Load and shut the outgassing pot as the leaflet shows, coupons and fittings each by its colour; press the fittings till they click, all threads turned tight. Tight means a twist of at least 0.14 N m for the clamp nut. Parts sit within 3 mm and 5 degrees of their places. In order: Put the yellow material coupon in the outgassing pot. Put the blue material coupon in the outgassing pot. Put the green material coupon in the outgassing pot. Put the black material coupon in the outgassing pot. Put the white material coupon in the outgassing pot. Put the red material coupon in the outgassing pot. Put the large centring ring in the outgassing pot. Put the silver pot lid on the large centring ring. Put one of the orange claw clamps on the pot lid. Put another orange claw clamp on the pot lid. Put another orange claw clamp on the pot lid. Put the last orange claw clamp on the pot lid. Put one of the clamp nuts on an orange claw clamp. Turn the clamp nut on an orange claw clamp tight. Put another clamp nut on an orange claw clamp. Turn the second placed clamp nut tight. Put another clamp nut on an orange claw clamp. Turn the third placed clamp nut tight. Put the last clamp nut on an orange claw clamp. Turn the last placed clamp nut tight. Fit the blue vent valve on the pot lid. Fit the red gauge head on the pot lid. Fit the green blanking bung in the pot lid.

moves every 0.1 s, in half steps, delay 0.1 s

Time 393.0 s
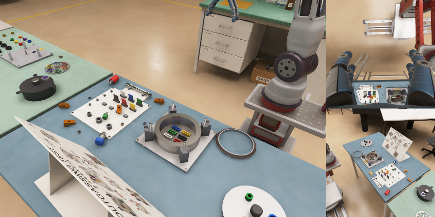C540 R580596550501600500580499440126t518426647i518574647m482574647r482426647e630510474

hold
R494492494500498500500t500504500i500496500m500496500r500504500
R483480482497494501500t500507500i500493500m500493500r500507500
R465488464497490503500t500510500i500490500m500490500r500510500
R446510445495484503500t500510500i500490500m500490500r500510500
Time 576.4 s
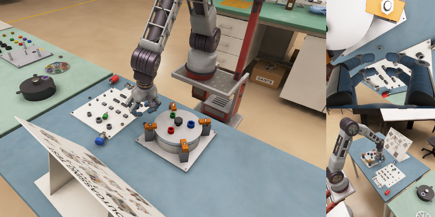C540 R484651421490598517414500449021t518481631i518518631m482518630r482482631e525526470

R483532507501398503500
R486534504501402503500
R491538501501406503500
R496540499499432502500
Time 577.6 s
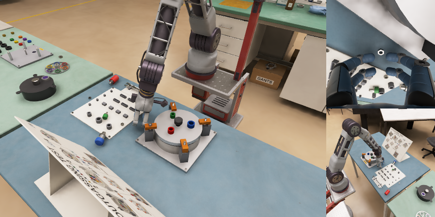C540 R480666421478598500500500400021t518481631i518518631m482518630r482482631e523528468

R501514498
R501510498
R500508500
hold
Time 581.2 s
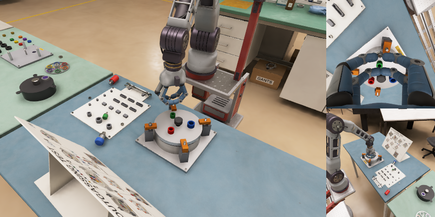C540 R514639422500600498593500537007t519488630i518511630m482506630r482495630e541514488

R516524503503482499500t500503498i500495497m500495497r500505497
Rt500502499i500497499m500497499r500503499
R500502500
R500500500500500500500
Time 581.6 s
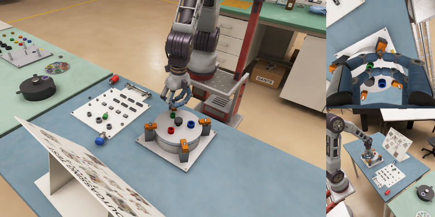C540 R517643423501600500587499549007t519488630i518511630m482506630r482494631e542515486

R500500500r500503498
R500502500
R498508499
R500510500
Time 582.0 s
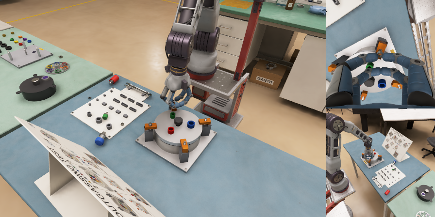C540 R517643423501600500587499549007t519488630i518511631m482507631r482494631e542515486

R500512500
R500512500
R500512500
R500508500
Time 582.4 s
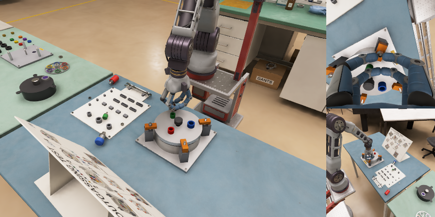C540 R517646423501600500587499549007t519488630i518511631m482507631r482494631e541515484

hold
Rt500502499i500495498m500496498r500504498
Rt500503499m500495498r500505498
R498502499500502500500i500493497m500494497r500506497
R492502499496538499500t500506497i500490495m500491495r500509494
R484504499492586498500t500508496i500486493m500487492r500513492
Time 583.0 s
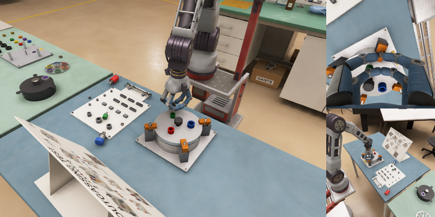C540 R517646423501600500588499548007t519488630i518512631m482506631r482494631e541516483

R479504500492610499500i500486492
R480504504493616502500
R482504509493612502500
R484504510493606502500
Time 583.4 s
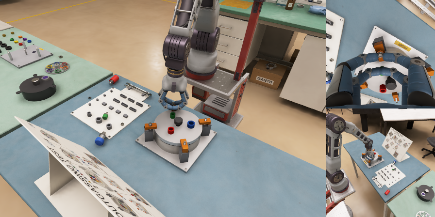C540 R513646422498600495597501477007t519489630i518512630m482506630r482495631e541515485

R488504513494602504500
R491504514496600507500
R493504515496600505500
R497504516497602503500
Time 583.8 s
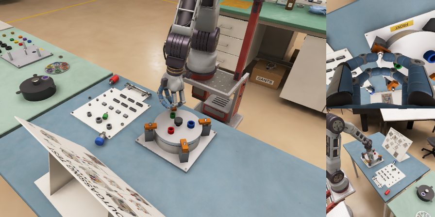C540 R510646425490599495554501416007t519488630i518512630m482506630r482495631e541514487

R499504516499606502500
R503504518501610503500
R507506517501614503500
R512506514500618500500
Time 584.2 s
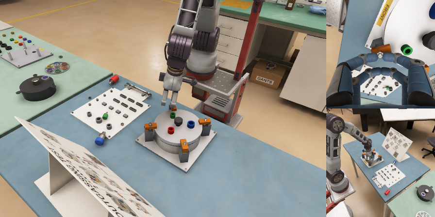C540 R509646429487599503479501402007t519488630i518512630m482506630r482495631e542515486

R515506513500618500500
R516504509502618501500
R518504504502618501500
R519506500501618503500
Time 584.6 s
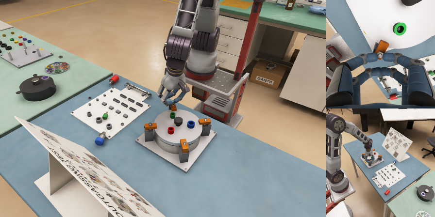C540 R512646432494599512412501453007t519488630i518512630m482506630r482495631e541515484

R520506496499618502500
R518504491500618500500
R516504488501616498500
R514504483502616501500
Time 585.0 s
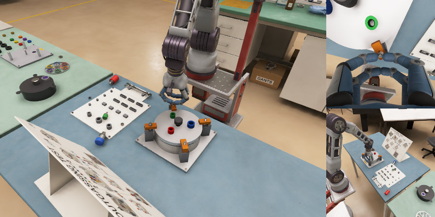C540 R517646433505599513407500538007t519488630i518512630m482506630r482495631e540516484

R511504480502618501500
R507504479500618500500
R502504480500612500500t500506497i500489495m500490494r500510494
R500504485501574498500t500502499i500495498m500496498r500504498
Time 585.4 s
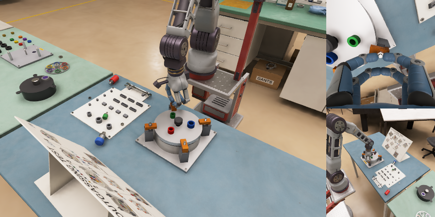C540 R520646429512599505469499595007t519489630i518512630m482506630r482495631e539515485

Rt500499500i500500501m500500501r500500501
Ri500501500m500501500r500499500
Rt500498500
Rt500498500i500501500m500501499r500499499
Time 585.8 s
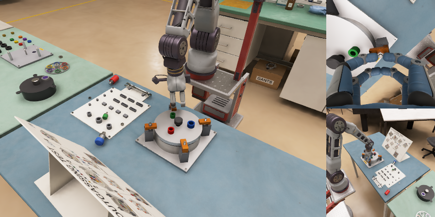C540 R520646427514599501501499600008t519488630i518513630m482507632r482493632e539515485

Rt500497500i500503500m500502499r500498499
Rt500494500i500507500m500507499r500493499
R500502500t500496500i500508500m500509500r500491500
Rt500499500i500504500r500492500
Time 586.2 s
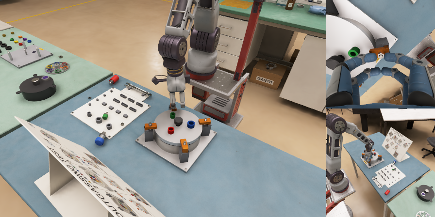C540 R520647427514599501501499600015t519484630i518516630m482510630r482491630e539515485

R500500500500502500500i500499500
Ri500497500
R500500500500494500500
R498500506500456500500
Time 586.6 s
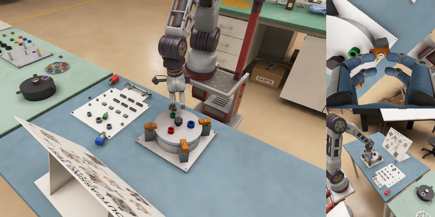C540 R520647427514599501502499600019t519483630i518519630m482517631r482483630e539516485

R498498514500412500500
R495498517500390500500
R491498516500384500500
R488500513500384500500
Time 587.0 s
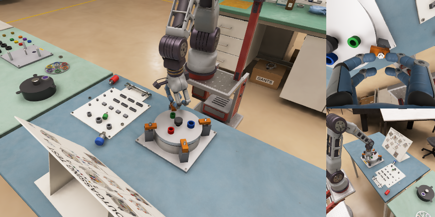C540 R519646430512599508449499586018t519483630i518517630m482517631r482483630e539516484

R484500510500384500500
R483500507500384500500
R482500503500384500500
R482500498500386500500
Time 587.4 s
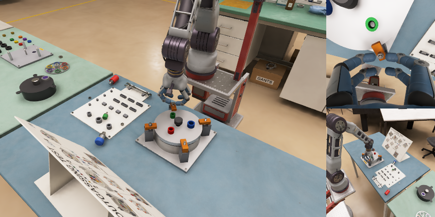C540 R515646432502599514401500516018t519483630i518517630m482517631r482483630e540516483

R483500495500386500500
R484500491500384500500
R487500489500384500500
R490500486500384500500
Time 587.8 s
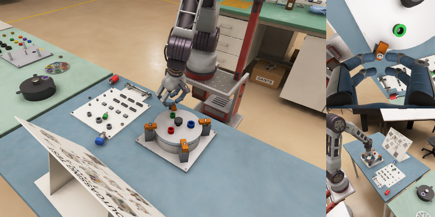C540 R511646431491599511424500435018t519483630i518517630m482517631r482483630e541515484

R493500483500386500500
R495500482500388500500
R499500483500388500500m500499500r500501500
R503500484500394500500t500504500i500496500m500495500r500504500
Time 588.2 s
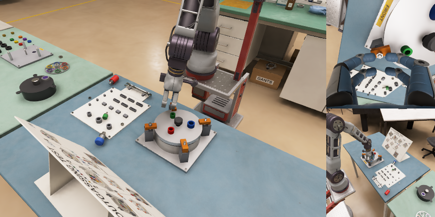C540 R509646427486599501500501400018t519483630i518517630m482517631r482483630e542515486

R507500485500400500500r500505500
R509502486500404500500t500504500i500495500m500495500r500505500
R512502489501404498500t500503500i500495500m500495500r500505500
R513502492501404498500t500498500i500495500m500495500r500505500
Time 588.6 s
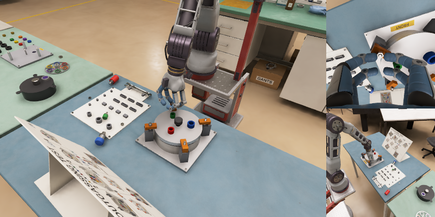C540 R511646424490599491570501428011t519487630i518514630m482512631r482487631e542514487

R514502494498402499500i500501500m500495500r500505500
R514502496498402499500m500495500r500505500
R515502500500402500500t500501500i500498499m500499499r500501499
R516502503500400500500t500504499i500492497m500496497r500504497
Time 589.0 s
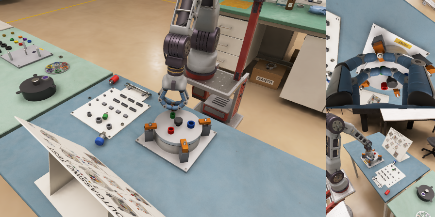C540 R514647422499599487600500493012t519485630i518513631m482507631r482493631e541514488

R511502504500414500500t500507497i500487494m500491494r500508494
R506502502500454500500t500508496i500486493m500489493r500511493
R500500500500486500500r500510494
Rt500507497i500486493m500489494r500511494
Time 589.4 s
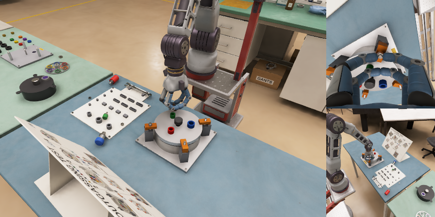C540 R517647423507599489588499548008t519488629i518512630m482506629r482494629e540515487

hold
R494502498500516500500
R489502496500554500500
R484502497500586500500
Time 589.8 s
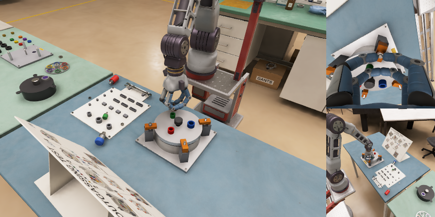C540 R517647423506599489589499545007t519488630i518512631m482505630r482494629e540515487

R484502499500598500500
R482502503500600500500
R484502505499598502500
R485502508499598502500
